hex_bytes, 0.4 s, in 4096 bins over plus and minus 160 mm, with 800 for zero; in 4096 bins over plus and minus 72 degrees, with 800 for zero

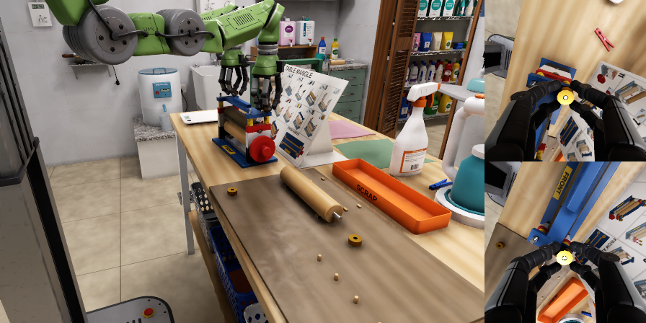R 72 250 994, 0 100 0, 56 0 83, 13, tips 19 -15 147, 18 15 147, -18 15 147, -18 -15 146. L -33 253 1220, 0 100 0, 74 0 67, 13, tips 19 15 146, 18 -15 146, -18 -15 147, -18 15 147. Base. Camera 443, -1 40 91, 100 1 0

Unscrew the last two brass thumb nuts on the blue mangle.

8027F78068017FBD57E558008008008008008008008008008008008007FE7FD8047FA7F7D55E44800800800800800800800800800800800800800800800
